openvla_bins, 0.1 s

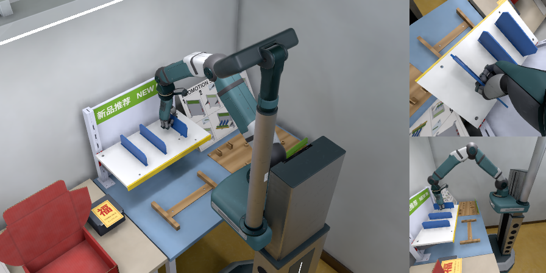R -122 -75 1906, 45 31 84, -57 82 -1, 0, tips 19 62 111, 23 63 89, 5 66 92. Base. Camera 1466, 0 -74 -68

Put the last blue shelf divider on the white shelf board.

127 129 129 128 128 128 0 128 128 128 128 128 128 128 128 128 128 128 128
